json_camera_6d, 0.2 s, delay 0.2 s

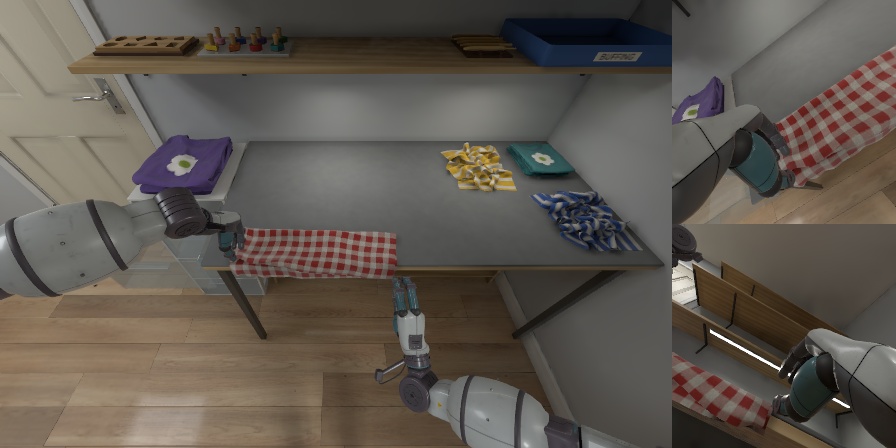R 173 180 744, -8 -70 71, 0 -71 -70, 31, tips 21 32 153, 30 83 155, 6 84 155. L -296 76 777, 0 77 64, -5 64 -77, 26, tips 22 -35 153, 30 -81 155, 6 -81 154. Base. Head 0 49. Camera 1494, 0 -66 -75
{"right": {"position": [0.173, 0.180, 0.744], "rotation": [-0.997, 0.057, -0.055, -0.002, -0.710, -0.704], "gripper": 0.031, "thumb": [0.021, 0.032, 0.153], "index": [0.030, 0.083, 0.155], "middle": [0.006, 0.084, 0.155]}, "left": {"position": [-0.296, 0.076, 0.777], "rotation": [0.999, 0.034, -0.041, -0.053, 0.635, -0.771], "gripper": 0.026, "thumb": [0.022, -0.035, 0.153], "index": [0.030, -0.081, 0.155], "middle": [0.006, -0.081, 0.154]}, "base": [0.000, 0.000, 0.000], "head": [-0.001, 0.851]}

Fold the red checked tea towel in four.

{"right": {"position": [0.173, 0.180, 0.744], "rotation": [-0.997, 0.058, -0.056, -0.002, -0.710, -0.704], "gripper": 0.031, "thumb": [0.021, 0.033, 0.153], "index": [0.030, 0.083, 0.155], "middle": [0.006, 0.084, 0.155]}, "left": {"position": [-0.296, 0.074, 0.780], "rotation": [0.999, 0.039, -0.038, -0.053, 0.598, -0.800], "gripper": 0.026, "thumb": [0.022, -0.035, 0.153], "index": [0.030, -0.082, 0.154], "middle": [0.006, -0.082, 0.154]}, "base": [0.000, 0.000, 0.000], "head": [-0.003, 0.851]}
